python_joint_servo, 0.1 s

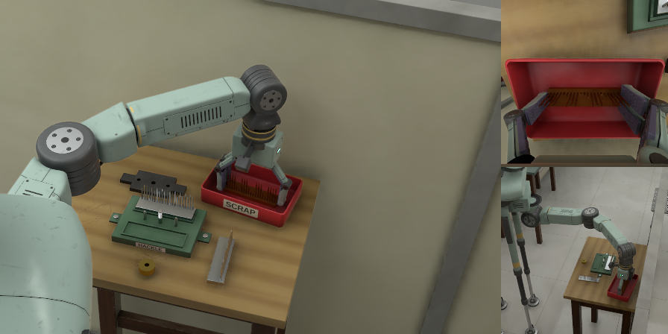R joints 17 98 89 56 84 96 136, 693 -467 14, 0 0 -100, 49 87 0, 110. Torso joints 530. Base. Camera -457 -253 1065, 75 -13 -65, -12 -99 7
arm.servo_j([0.289, 1.715, 1.547, 0.986, 1.466, 1.673, 2.367])
arm.gripper.move(0.110)
torso.move(0.530)
base.move(0.000, 0.000, 0.000)

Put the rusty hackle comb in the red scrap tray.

arm.servo_j([0.288, 1.716, 1.545, 0.985, 1.465, 1.674, 2.367])
arm.gripper.move(0.120)
